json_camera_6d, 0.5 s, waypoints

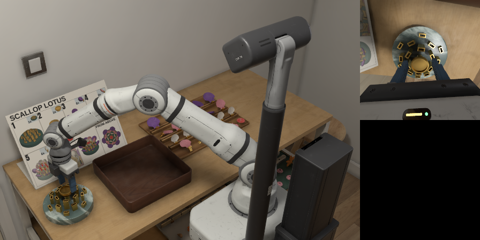R -399 229 1554, 1 80 59, 76 38 -53, 54. Base. Camera 1205, 0 -81 -59
{"arm": {"position": [-0.399, 0.229, 1.554], "rotation": [0.651, -0.457, 0.607, 0.759, 0.380, -0.529], "gripper": 0.054}, "base": [0.000, 0.000, 0.000]}

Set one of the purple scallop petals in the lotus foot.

{"arm": {"position": [-0.305, 0.165, 1.627], "rotation": [0.174, -0.598, 0.782, 0.984, 0.085, -0.154], "gripper": 0.075}, "base": [0.000, 0.000, 0.000]}
